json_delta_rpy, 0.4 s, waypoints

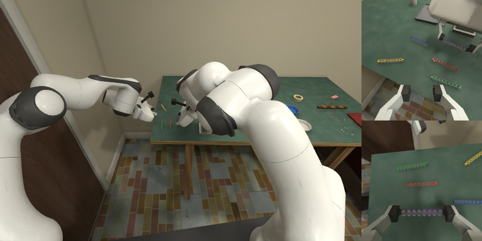R 699 -110 857, 17 61 -77, 96 -27 0, 71. L 757 35 876, 21 -79 -57, -96 -26 0, 37. Camera -81 -12 1523, 75 -10 -66, -14 -99 0

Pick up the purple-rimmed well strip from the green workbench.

{"right": {"position": {"x": 3.1, "y": 6.9, "z": -23.4}, "rotation": {"roll": 18.3, "pitch": -4.8, "yaw": 3.4}, "grip": 0.81}, "left": {"position": {"x": 0.2, "y": 0.2, "z": -0.4}, "rotation": {"roll": 0.0, "pitch": 0.1, "yaw": -0.5}}}
